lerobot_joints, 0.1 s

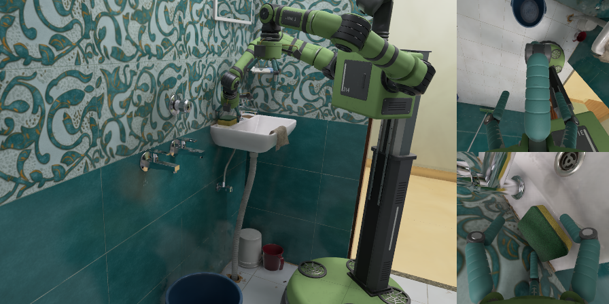R joints -58 137 21 91 92 -79 8, 433 -486 940, -23 -59 -77, -52 75 -42, 96. L joints 114 9 -91 75 112 -98 67, 477 -9 1140, 0 0 -100, 0 -100 0, 102. Torso joints 739. Camera 1016 1140 1290, -32 -90 -30, -94 33 4
{"right_j1.pos": -58.3, "right_j2.pos": 137.0, "right_j3.pos": 21.3, "right_j4.pos": 91.5, "right_j5.pos": 92.1, "right_j6.pos": -78.8, "right_j7.pos": 8.1, "right_grip.pos": 94, "left_j1.pos": 113.8, "left_j2.pos": 9.3, "left_j3.pos": -91.2, "left_j4.pos": 75.3, "left_j5.pos": 112.1, "left_j6.pos": -98.3, "left_j7.pos": 67.4, "left_grip.pos": 100, "t1.pos": 738.7}

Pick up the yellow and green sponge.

{"right_j1.pos": -58.1, "right_j2.pos": 137.0, "right_j3.pos": 21.1, "right_j4.pos": 92.8, "right_j5.pos": 92.2, "right_j6.pos": -79.0, "right_j7.pos": 8.9, "right_grip.pos": 94, "left_j1.pos": 113.8, "left_j2.pos": 9.3, "left_j3.pos": -91.2, "left_j4.pos": 75.3, "left_j5.pos": 112.1, "left_j6.pos": -98.3, "left_j7.pos": 67.4, "left_grip.pos": 100, "t1.pos": 738.7}
